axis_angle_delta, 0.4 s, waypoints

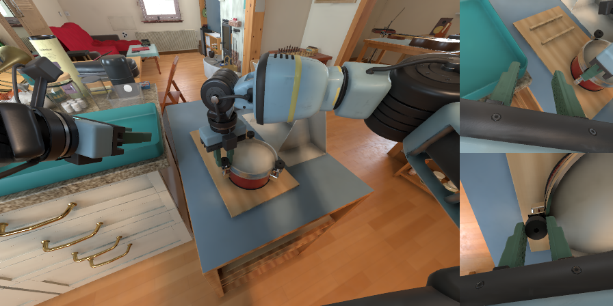R 541 -36 118, 0 0 -100, 37 -93 0, 27. L 517 158 249, 73 -36 -58, -44 -90 0, 43. Base. Head -8 44. Camera 220 -11 454, 72 -9 -69, -13 -99 0

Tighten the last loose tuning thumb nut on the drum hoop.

right position: 0.0 0.0 0.0; rotation: 0.01 0.00 -1.00 53.5; gripper: 0.0
left rotation: 0.06 0.59 0.81 0.2
base: 0.0 0.0 0.0
